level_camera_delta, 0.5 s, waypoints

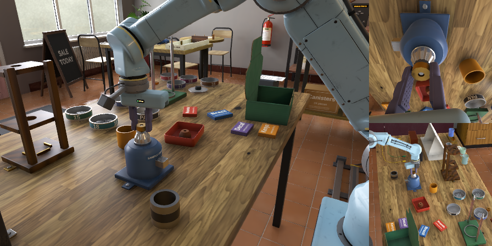R -118 266 621, -1 100 0, -96 -1 29, 25. Camera 401, 0 39 92, 100 1 0

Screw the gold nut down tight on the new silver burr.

R510502507499633499490
